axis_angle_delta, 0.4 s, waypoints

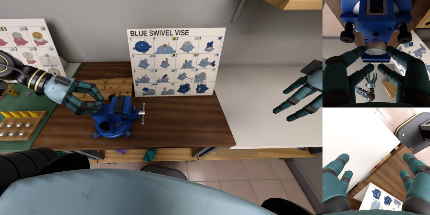R 397 -348 180, 0 0 -100, -82 58 0, 96, tips 19 -56 131, 19 56 131, -19 56 131, -19 -57 131. L 306 283 141, 15 -69 -71, 98 22 0, 32, tips 19 23 131, 19 -25 131, -19 -11 127, -19 10 127. Base. Camera 122 14 454, 55 11 -83, 19 -98 0

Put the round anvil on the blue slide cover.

right position: 0.0 0.0 0.0; gripper: 9.6; thumb: 0.0 0.0 0.0; index: 0.0 0.1 0.0; middle: 0.0 0.0 0.0; ring: 0.0 0.0 0.0
left position: 0.0 0.0 -0.3; rotation: 0.85 0.04 -0.53 0.4; gripper: 1.7; thumb: 0.0 -0.9 -0.2; index: 0.0 1.5 -0.4; middle: 0.0 -0.2 0.1; ring: 0.0 0.1 0.1
base: 0.0 0.0 0.0
